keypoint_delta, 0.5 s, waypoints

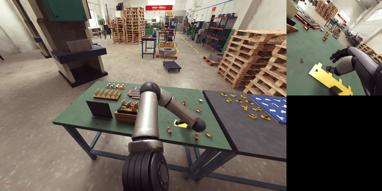R 264 541 432, -10 94 32, 25 -29 92, 20, tips 12 23 104, 20 56 105, 5 55 105, -9 34 56. Base. Head -80 38. Camera 1456, 0 62 79, 100 0 0

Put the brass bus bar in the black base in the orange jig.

R548461466499502495502499503t500500500i500500500m500500500r500500500
